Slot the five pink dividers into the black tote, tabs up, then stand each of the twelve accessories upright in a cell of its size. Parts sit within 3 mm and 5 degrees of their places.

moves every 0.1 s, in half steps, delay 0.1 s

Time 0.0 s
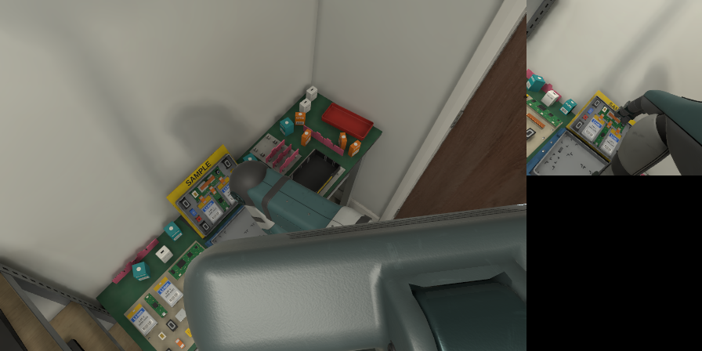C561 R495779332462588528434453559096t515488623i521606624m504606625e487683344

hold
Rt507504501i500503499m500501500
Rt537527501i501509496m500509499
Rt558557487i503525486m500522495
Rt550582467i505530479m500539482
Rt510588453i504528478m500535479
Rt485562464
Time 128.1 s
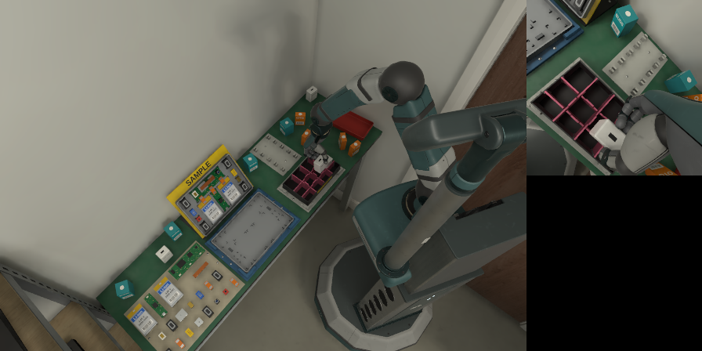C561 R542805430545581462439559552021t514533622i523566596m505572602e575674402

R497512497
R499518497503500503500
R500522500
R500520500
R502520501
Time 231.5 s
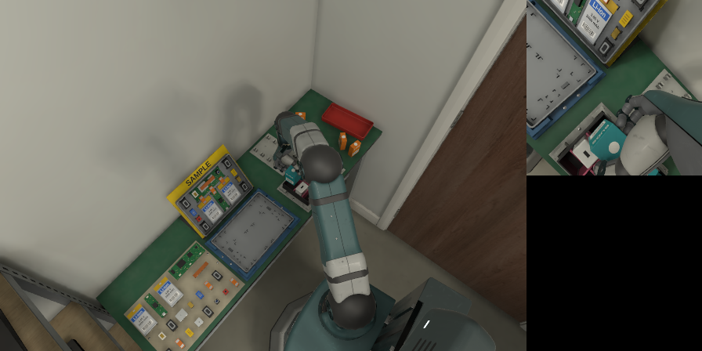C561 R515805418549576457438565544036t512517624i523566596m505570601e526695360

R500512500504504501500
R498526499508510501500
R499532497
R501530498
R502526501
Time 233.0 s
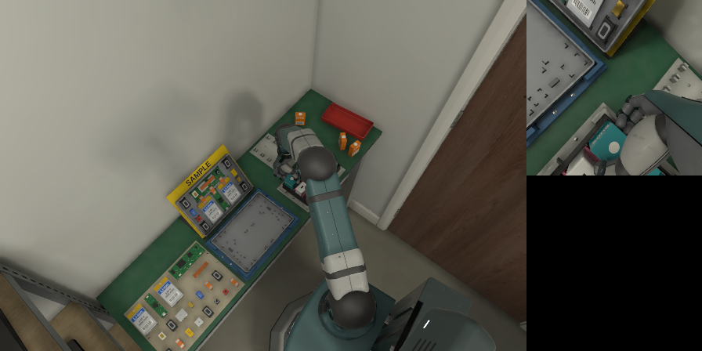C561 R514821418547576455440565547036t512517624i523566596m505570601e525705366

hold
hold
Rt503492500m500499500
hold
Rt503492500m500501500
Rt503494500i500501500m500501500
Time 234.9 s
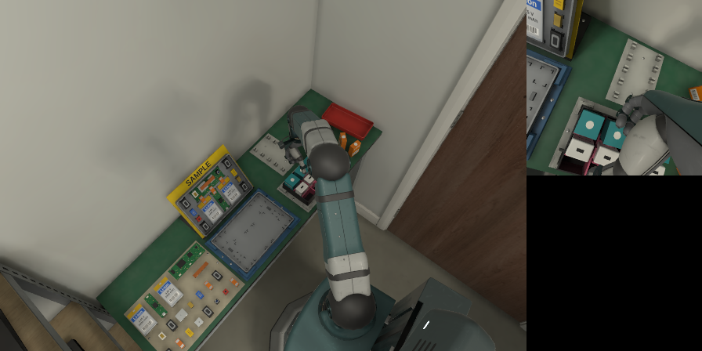C561 R524803425519576438476565572046t516507624i523567596m505570601e534698363

R545496524501562496500
R523500512501536498500
R509500505
hold
R500500500
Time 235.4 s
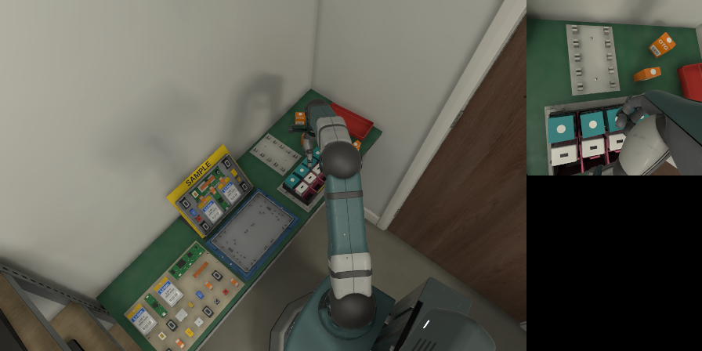C561 R530802428500576435501565576046t516507624i523567596m505570601e538698364

R498500499500500500500
hold
R500500500
R502500501t517510501i500504504m500504505
R508500503500508500500t544533493
R516500508501522498500t553558477
R538500520501552498500t533573459
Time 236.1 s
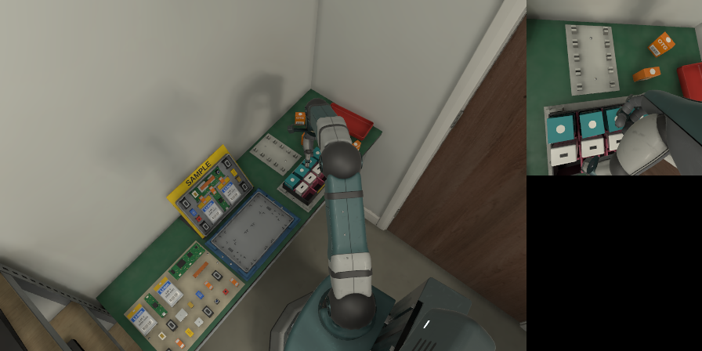C561 R531802429497576435504565576031t547525623i523570600m505573606e539699364

R557500531501578496500t507559461
R568502535503592497500t494533476
R565502531503588497500t494513491
R547504523503564497500t496506496
R525508513501536498500t497503500
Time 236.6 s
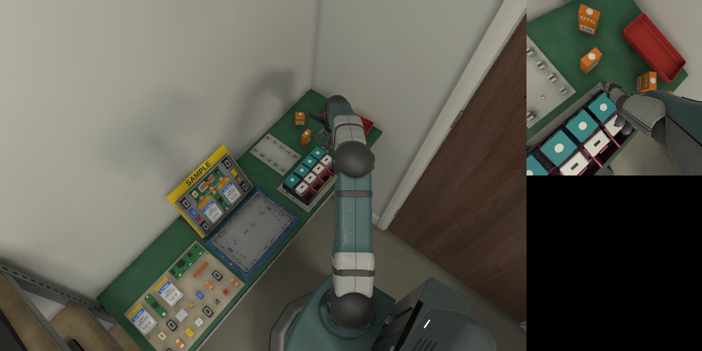C561 R544803437459578452554563557000t567594580i523571600m505574606e548701366

R509506505500516500500t498501500
hold
hold
hold
Rt506493503
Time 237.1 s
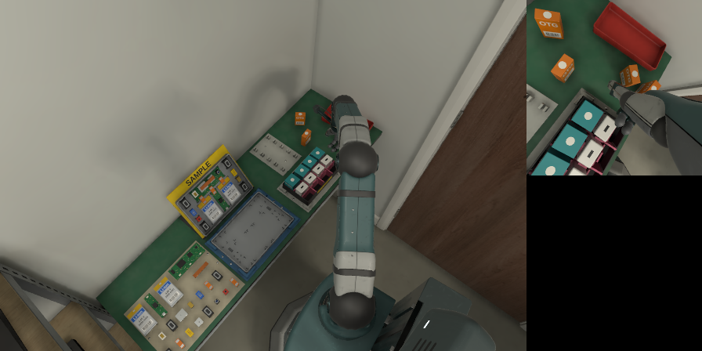C561 R546804438455578457560562550000t565595580i523571600m505574606e549702366

Rt502492504
Rt504491504
Rt521476507
Rt525471506
Rt521468506
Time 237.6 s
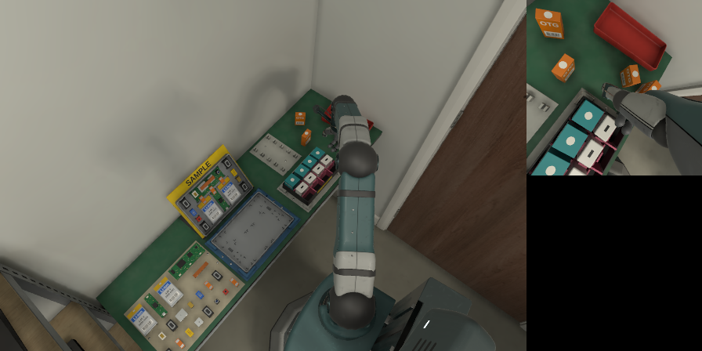C561 R546804438455578457560562551000t580578587i523571600m505574606e549702366

Rt508474507
Rt503475507
Rt502475506
Rt503475502
Rt501474501
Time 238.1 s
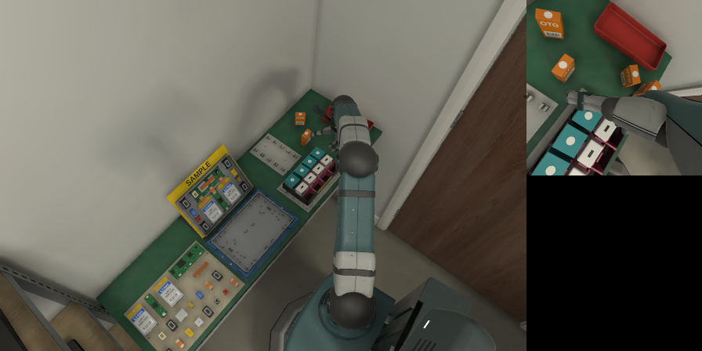C561 R546804438455578457560562551021t594536597i523571600m505574606e549702366

Rt497474503
Rt497473500
R504500501500506500500t495476500
R511500504500514500500t490483504
R524500511501532498500t488490507
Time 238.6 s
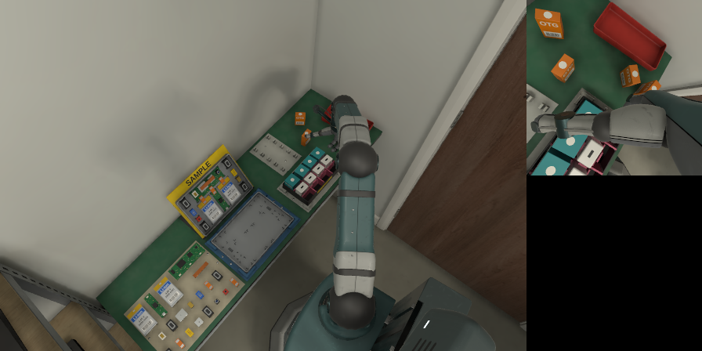C561 R546804438454578458561562549060t590497599i523571600m505574606e549702366

R536500517501552498500t487494508
R547500523501566498500t486496508
R551500524503570499500t486497508
R551500524503572497500t485498507
R549500524503572499500t486498506
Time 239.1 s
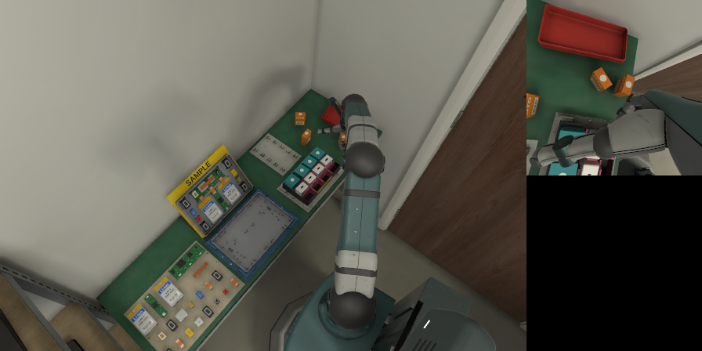C561 R556804445441579487578561513069t568488611i523571600m505574606e555704366

R548500525501572498500t487499505
R548500525501572498500t485499505
R546500527503570499500t484500505
R545506524503568499500t483500504
R543524523503564499500t483500503
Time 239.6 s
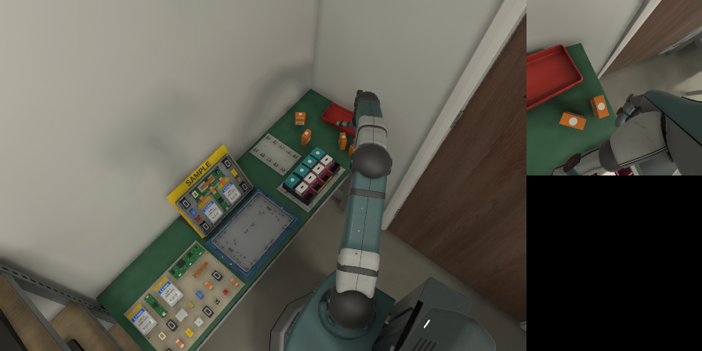C561 R569804453446580526571560464071t545486620i523571600m505574606e559708368

R537540522503558499500t483501502
R524542515500540500500t483501501
R514532509500522500500t484501501
R506518502
R502506501
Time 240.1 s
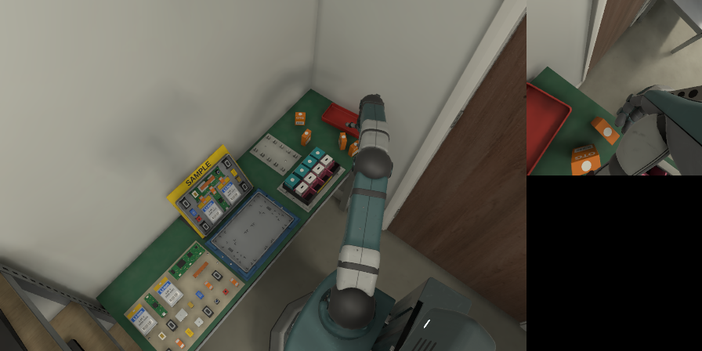C561 R577812458460580544554560441070t518487623i523571600m505574606e561717370

hold
hold
Rt500511502
Rt499520502
Rt498534503
Rt500533500
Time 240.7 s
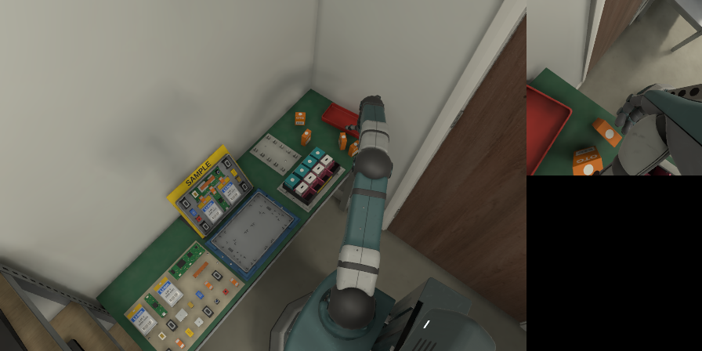C561 R577813458460580544554560441055t515502625i523571600m505574606e561717370

Rt501526499
hold
hold
hold
hold
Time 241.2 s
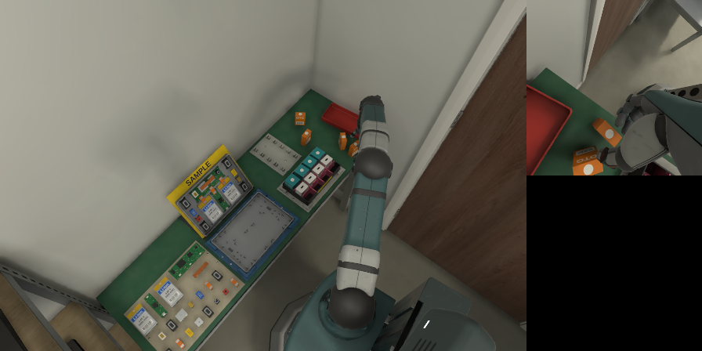C561 R577813458460580544554560441024t515533625i523571600m505574606e561717370

R500512500
R501526503
R501532503
R500528500
R497520501
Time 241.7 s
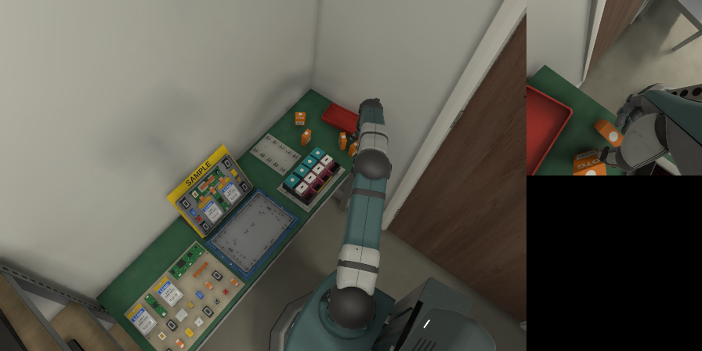C561 R577818458459580544554560441024t515533625i523571600m505574606e562720371

R496512505
hold
hold
hold
hold
hold
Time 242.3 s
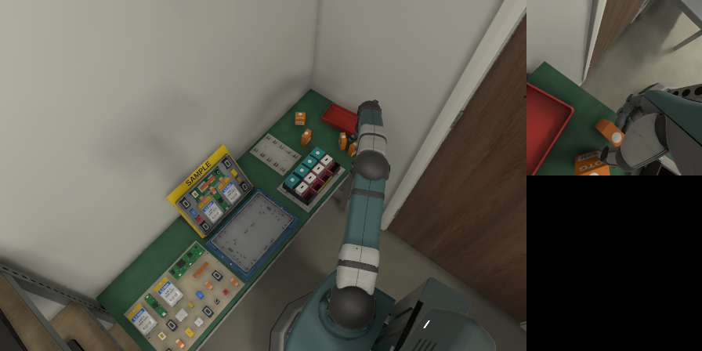C561 R576820459460580544554560441024t515533625i523571600m505574606e561722372

R500500500500498500500t500508498
Rt501509497
Rt501509497
Rt501509497
Rt501509496
Rt501509496
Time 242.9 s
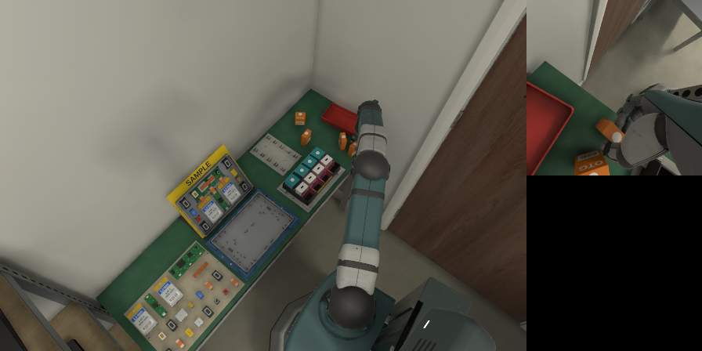C561 R576820459459580544554560441014t516543622i523571600m505574606e561722372

hold
Rt502508496
Rt502508496
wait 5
R500498500
R500494500
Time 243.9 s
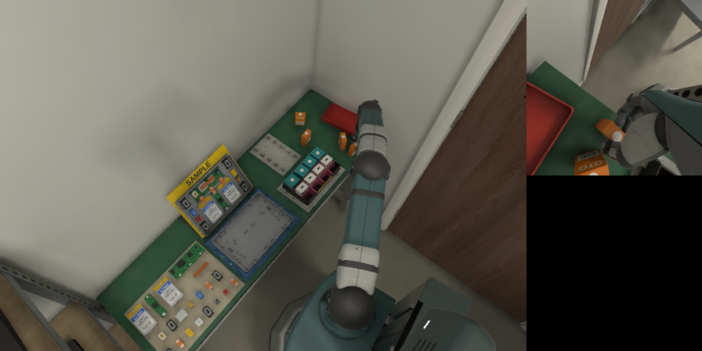C561 R576820459459580544554560441014t517544621i523572600m505575606e561722372

R500490500
R498484499
R498476499
R497450497
R489428490
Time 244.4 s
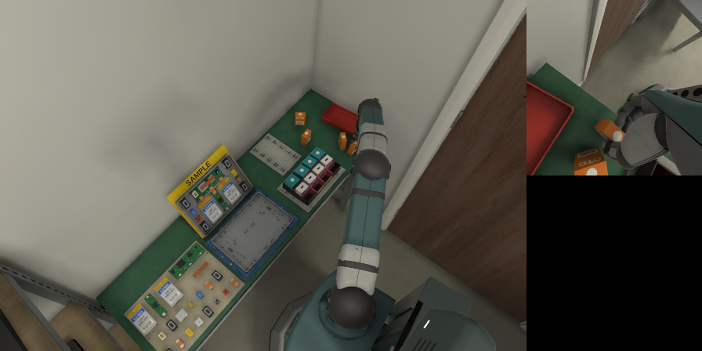C561 R576816459459580544554560441014t517545620i523572600m505575607e561718371

R468428465
R443444440500498500500
R421468417500494500500
R409488404500492500500
R403498396498492499500
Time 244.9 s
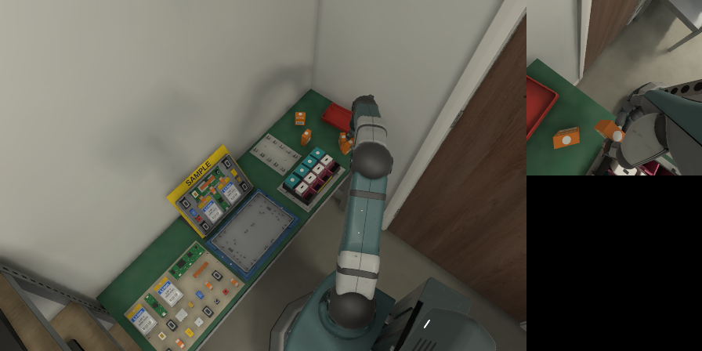C561 R563802445458580544556561443014t517545620i523572600m505575607e553693360

R403500396497492501500
R401500395497490501500
R404502398498488499500
R411502403498486499500
R422500415498486499500
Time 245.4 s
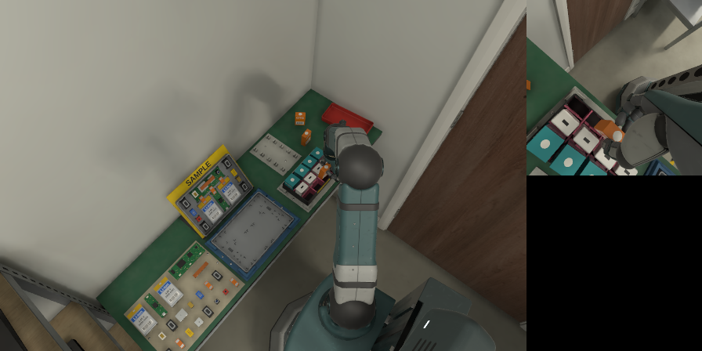C561 R538802418455580540560561448014t517545620i523572600m505575607e541678347

R446500443498490499500
R471500469
R489502490498498499500
R497500497
hold
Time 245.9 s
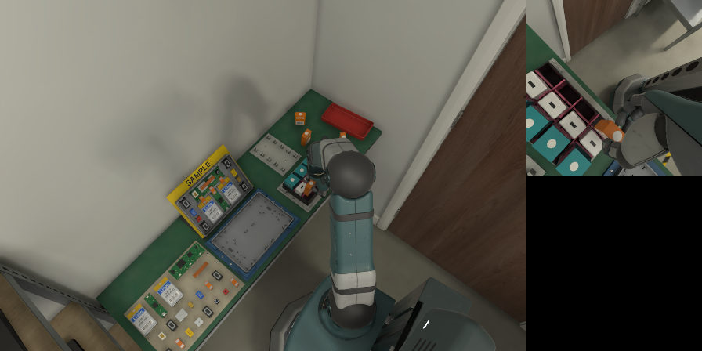C561 R528802407452580537563560451014t517545620i523572600m505575607e538675342

R500500500
hold
R504510501
R506520502498500499500
R504528501
R502528501
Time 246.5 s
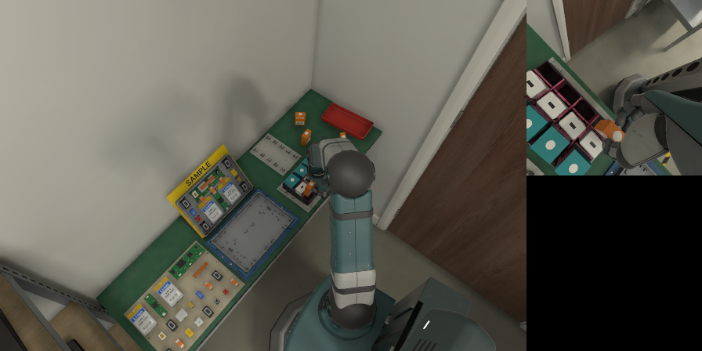C561 R528805407452580536563560451014t517545620i523572600m505575607e538677345

R499524502
R499520502
R499522502
R500526500
R501526498
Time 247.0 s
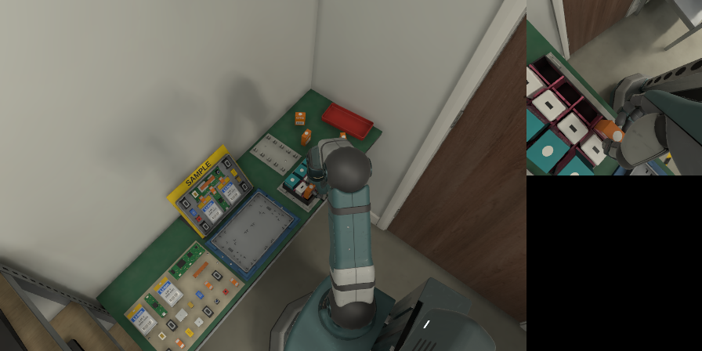C561 R528811407452580536563560451014t517545620i523572600m505575607e537680349

R501524498
R501520496
R499516497
R499512497
hold
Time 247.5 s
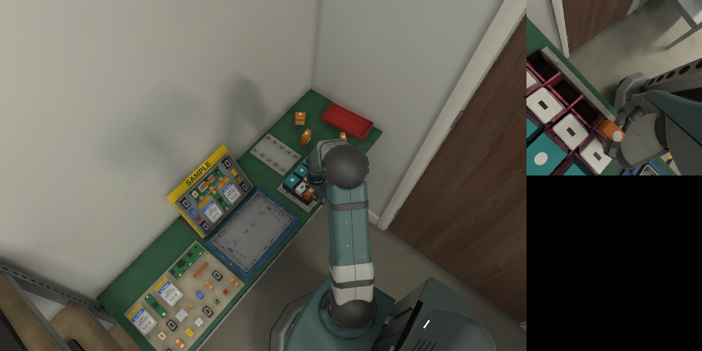C561 R528816407452580536563560451014t517545620i523572600m505575607e537683352

R500502500
hold
hold
hold
Rt499491503i500499500m500499500
Rt501491503i500499500m500499500
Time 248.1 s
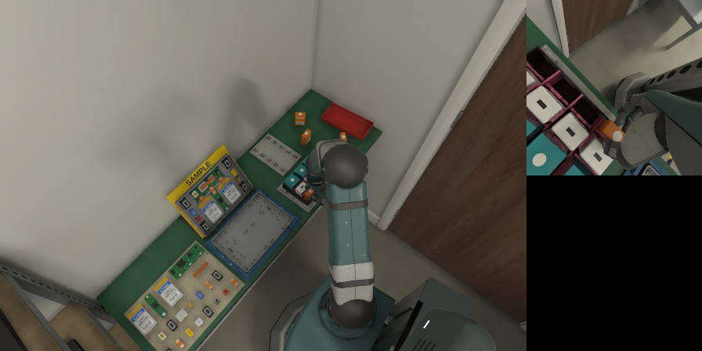C561 R528817407452580536563560451015t517544621i523572600m505575607e537683352

Rt502491503i500501500m500501500
Rt500491502i500501500m500501500
Rt498492502
Rt497495501
Rt498499500
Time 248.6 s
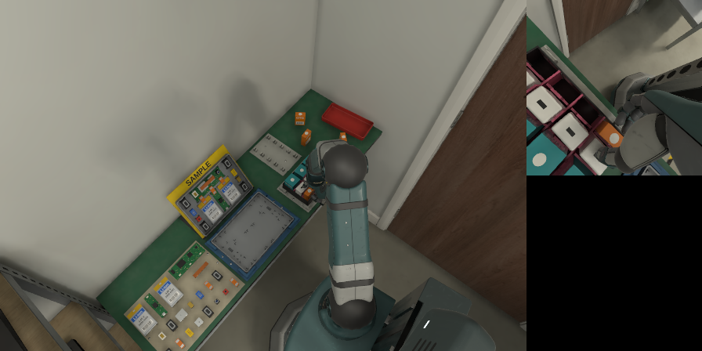C561 R528817407452580536563560451029t515530625i523573601m505575607e537683352

Rt499502500
hold
Rt500502500
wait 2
R499486496
R494470487
R472450465500496500500
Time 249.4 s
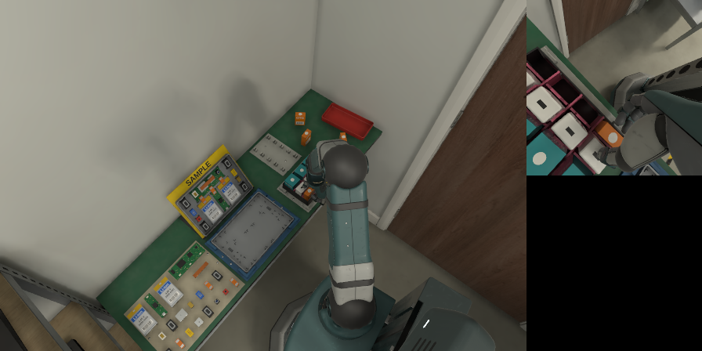C561 R528814406452580536563560451026t515533625i523573601m505575607e537681350

R447442441500490500500
R423458418500484500500
R409482402500478500500
R404498398500474500500
R401500395500472500500
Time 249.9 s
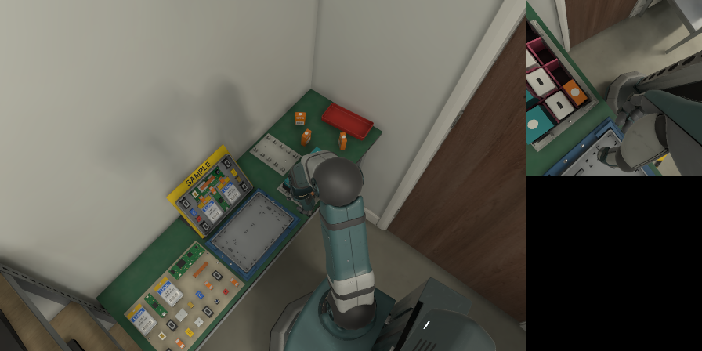C561 R508806384447580529570560461026t515533625i523573601m505575607e528671334

R403500396500470500500
R401500395500468500500
R402502398500466500500
R401502397500464500500
R407500404500464500500
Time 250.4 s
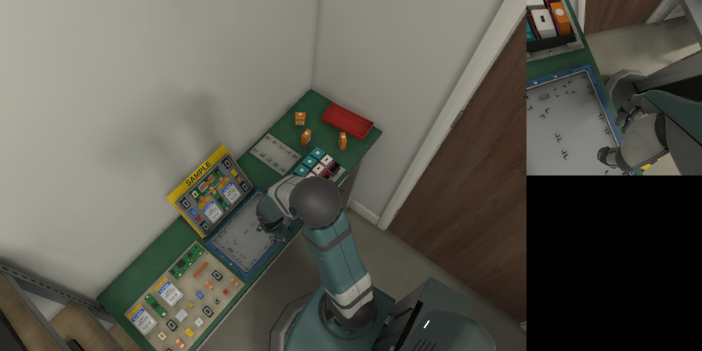C561 R483806357441580513578560482026t515533625i523573601m505575607e516668322

R418500414500468500500
R444500442500478500500
R469500468500488500500
R487500489500494500500
hold
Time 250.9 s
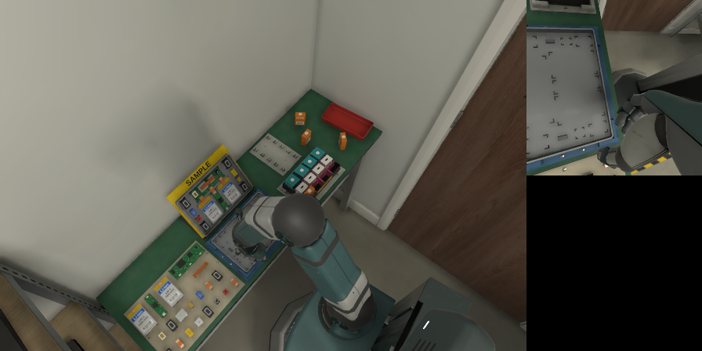C561 R470806343440580503580560496026t515533625i523573601m505575607e510668315

hold
R500502500
hold
R500500500 B497500494
B491500482
B484500468
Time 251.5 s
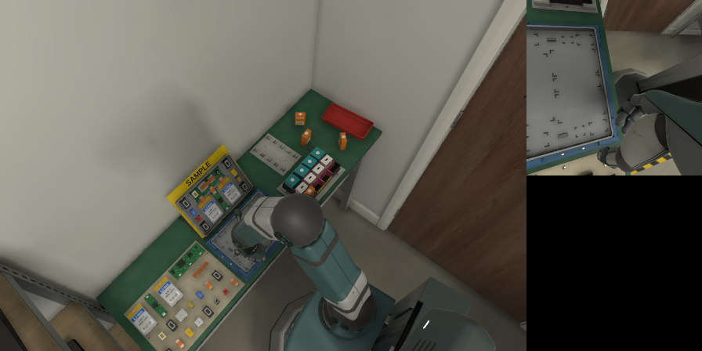C561 R471806343440580503580560495026t515533625i523573601m505575607e512668315

B477501455
B472501445
R502500501 B468502436
B464502429
R502500501 B461503423
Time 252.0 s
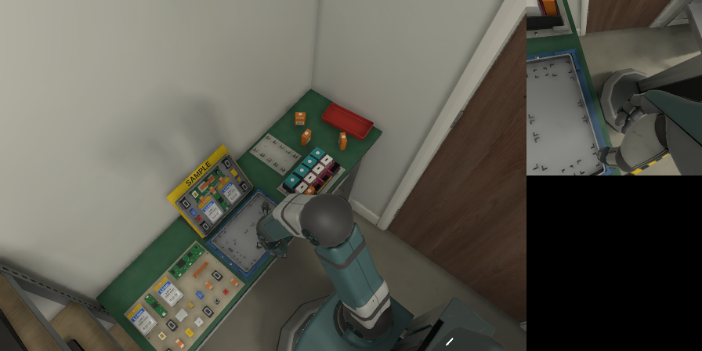C561 R494806349442580515578560480026t515533625i523573601m505575607e531668314

B460503422
B459503420
B460503423
B462503426
B465502432
